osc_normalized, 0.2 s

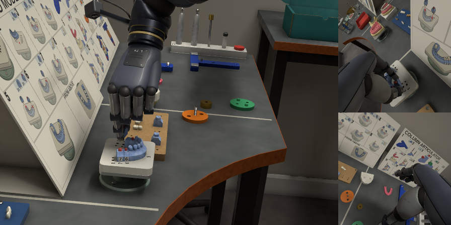R 438 49 311, 0 0 -100, 100 0 0, 96, tips 15 -12 123, 21 106 124, 4 106 125, -13 107 122, -28 104 102. L 550 402 84, -1 -1 -100, -5 -100 1, 6, tips 15 -31 125, 16 -60 126, 6 -44 65, -10 -42 57, -22 -41 52. Camera 361 1225 472, 13 -91 -39, -98 -17 9

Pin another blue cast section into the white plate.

[0.000, 0.000, 0.000, 0.000, 0.000, 0.000, -1.00, 0.000, 0.000, 0.000, 0.000, 0.000, 0.000, 0.000, 0.000, 0.000, 0.000, 0.000, 0.000, 0.000, 0.000, 0.000, -0.004, -0.001, -0.020, 0.000, 0.000, 0.000, 1.00, 0.000, 0.000, 0.000, 0.000, 0.000, 0.000, 0.000, 0.000, 0.000, 0.000, 0.000, 0.000, 0.000, 0.000, 0.000]
